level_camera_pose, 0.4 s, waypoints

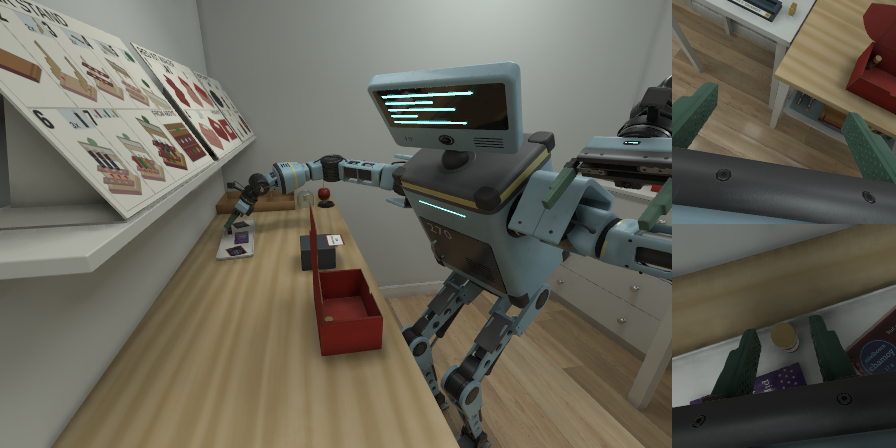R -445 425 1146, -66 75 -6, -11 -1 99, 44. L 374 140 417, -65 67 -35, -43 5 90, 110. Base. Camera 478, -1 35 93, 100 1 0
R389606537434575494489499599044 L594535354435567465457505590110 B500500500

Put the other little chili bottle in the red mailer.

R389606537434575493488499599016
